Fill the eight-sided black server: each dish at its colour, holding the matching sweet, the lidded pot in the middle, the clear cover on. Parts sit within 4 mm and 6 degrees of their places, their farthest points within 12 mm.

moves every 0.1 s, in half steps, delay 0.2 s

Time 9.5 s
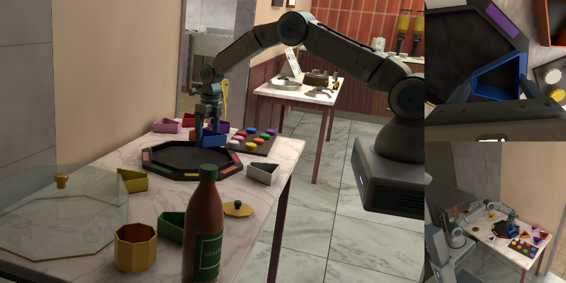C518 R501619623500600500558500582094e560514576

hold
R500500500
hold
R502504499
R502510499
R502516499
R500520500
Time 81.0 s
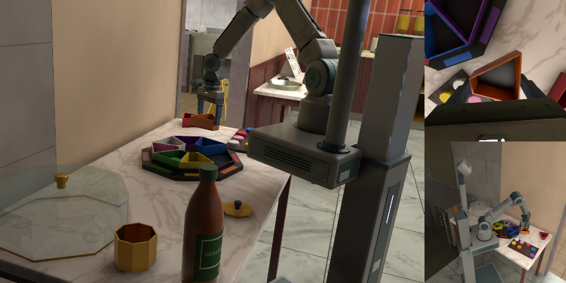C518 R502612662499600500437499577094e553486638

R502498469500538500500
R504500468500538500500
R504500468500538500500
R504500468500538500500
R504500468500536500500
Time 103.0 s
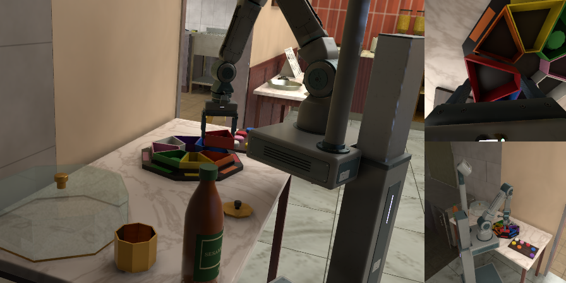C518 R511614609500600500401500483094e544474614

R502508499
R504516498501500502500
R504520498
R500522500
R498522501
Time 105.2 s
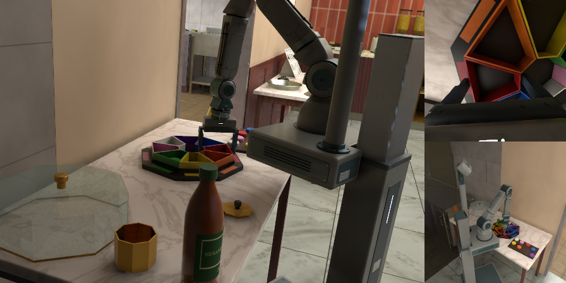C518 R511628609499600501401499483108e528483609

R503454501
R505468507500502500500
R511486515500506500460
R528498536500516500460
R547500560500524500464
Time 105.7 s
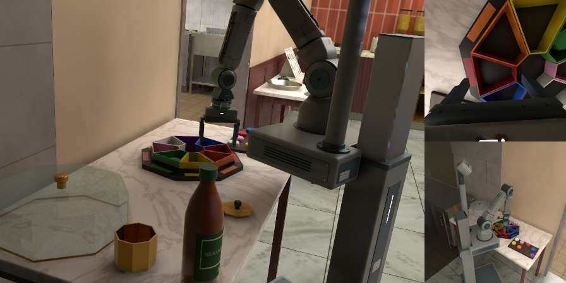C518 R511619609500600501401500484108e539477614

R562500576500530500500
R568500584500534500500
R570500588500536500500
R570500588500536500500
R570500588500536500500
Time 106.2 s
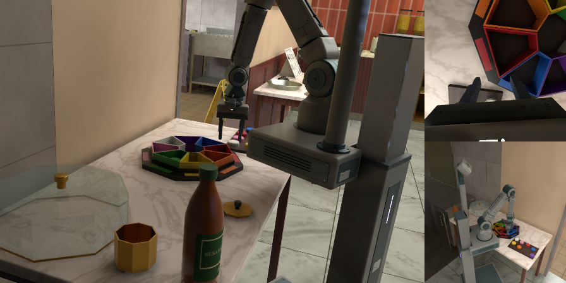C518 R524619625500600500400500506059e548476622

R569500586500536500500
R570500588500534500500
R568504584500534500500
R560518577500530500500
R550530562500524500500
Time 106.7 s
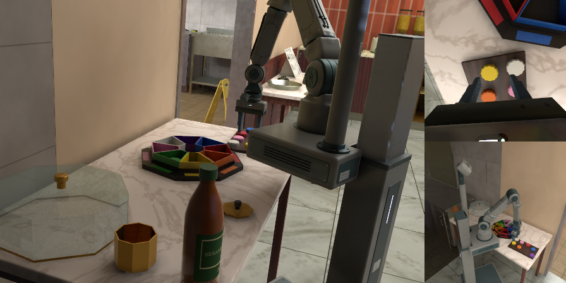C518 R543619649500600500408500538059e568477635

R532530539501516497500
R514522518502508499500
R502512506
hold
hold
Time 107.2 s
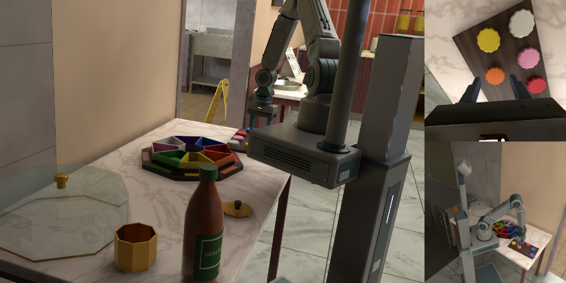C518 R555625662500600500417500555059e576483644

hold
hold
hold
R501512497
R501524497499500498500
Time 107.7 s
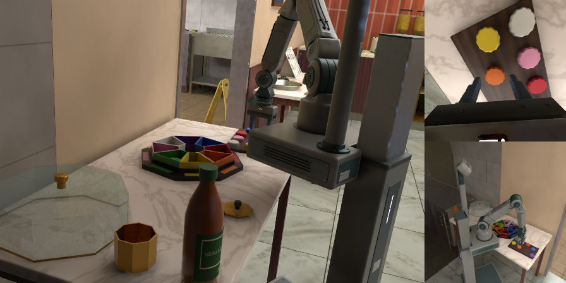C518 R555625662500600500417500555059e575483644

R499530498501500497500
R499528498
R499518498
R500508500
hold
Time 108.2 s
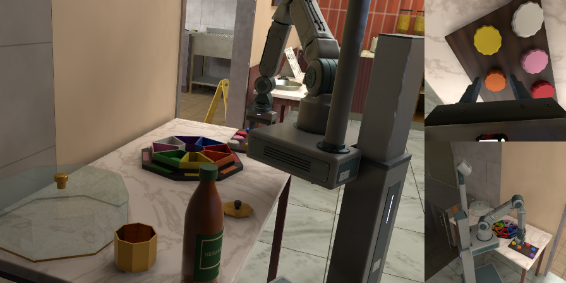C518 R555631662501600501417500555059e569487646

hold
R500500500500500500484
hold
hold
hold
hold
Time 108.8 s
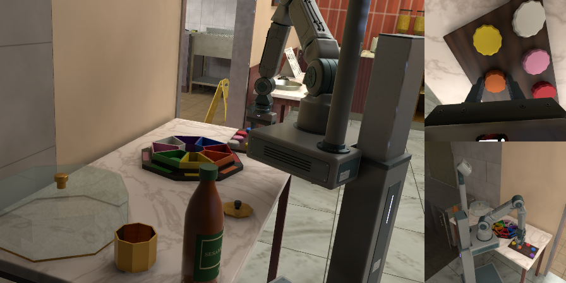C518 R555632662501600501417500556045e569488647

hold
R500490500
R499478498
R494454492498500501500
R487436479
R474436459
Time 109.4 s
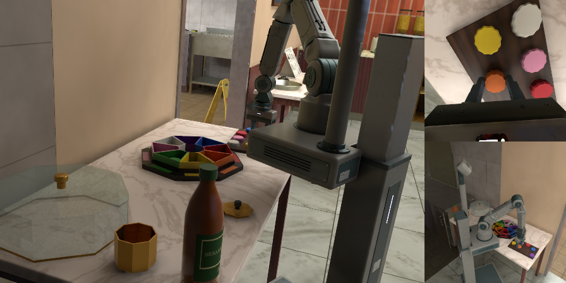C518 R554629662501600501417500556044e570486646

R458452437
R448474422
R445490415500502500500
R444498413
R444500413
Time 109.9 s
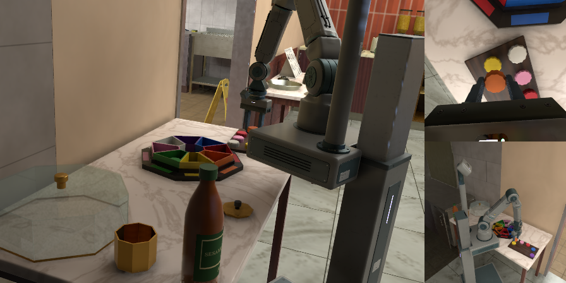C518 R545616647500600500417500556044e570475633

R444500413
R444500413
R444500413498502501500
R447500414
R447500414
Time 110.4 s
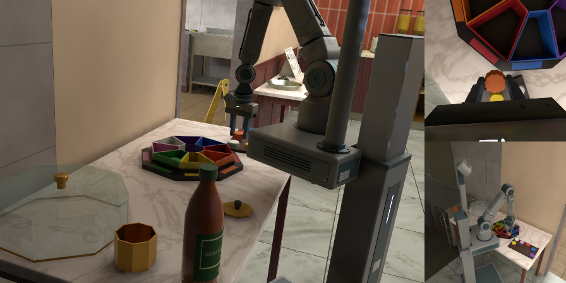C518 R529616623500600500417500556044e551472619

R444500413500500500500
R444502413
R446502418
R457506434500502500500
R469512452
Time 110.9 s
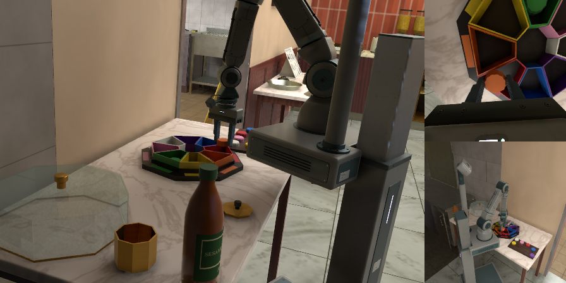C518 R514616600500600500418500557044e537473602

R483516475
R494518492
hold
R500504500
hold
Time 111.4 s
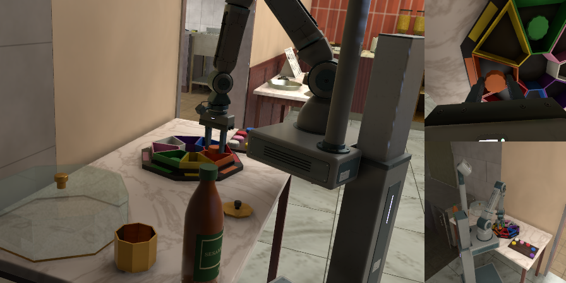C518 R508620591500600500418500558044e530476593

hold
R498506501
R496516502500498500500
R498528501
R500534500
R502536499
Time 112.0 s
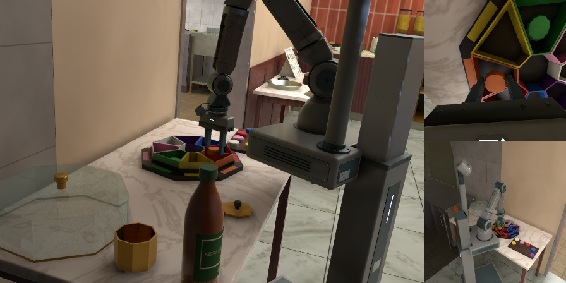C518 R507622592500600500418500557044e528478593

R500532500
R500524500
R500516500
R500510500
R501508502500500500505
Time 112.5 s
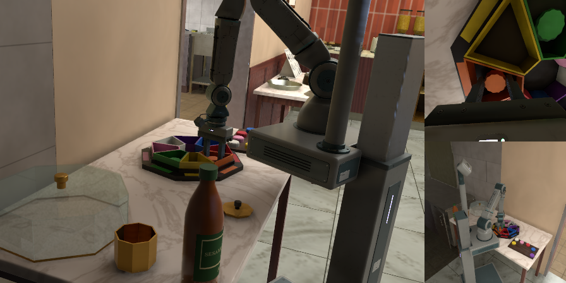C518 R507630591500600500418500557044e520485591

hold
R500500500
hold
hold
hold
R500488500
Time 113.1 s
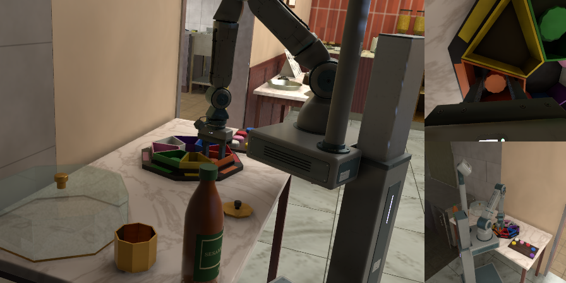C518 R507632592500600500418500557049e518486590

R500474500
R501450502
R501436502
R501448502
R505472507500504500510
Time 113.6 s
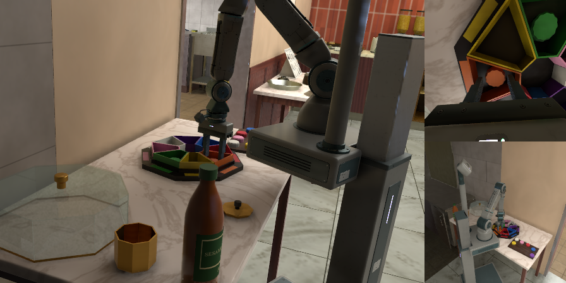C518 R507624592500600500418500557049e523481592

R516490523500510500500
R532496545500518500500
R548498569500528500500
R559500584500534500500
R562502591500538500500
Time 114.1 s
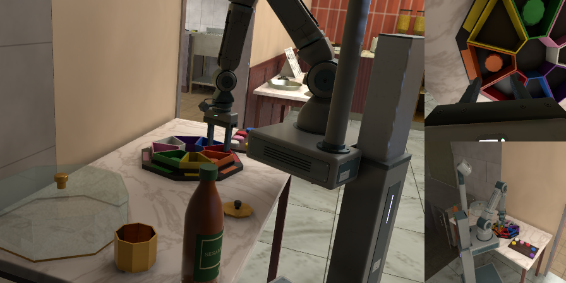C518 R512618598500600500424500565059e532475597

R565500592500538500500
R564500590500538500500
R564500590500536500500
R563500593499536498500
R562502591501536497500
